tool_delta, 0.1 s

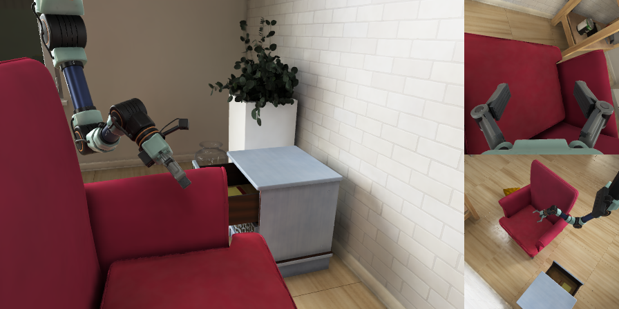R -110 344 756, 66 62 -44, 0 -58 -82, 96. Base. Camera 1071, 0 34 94, 100 -1 0

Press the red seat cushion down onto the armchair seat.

R508508492496503500500 B500500500
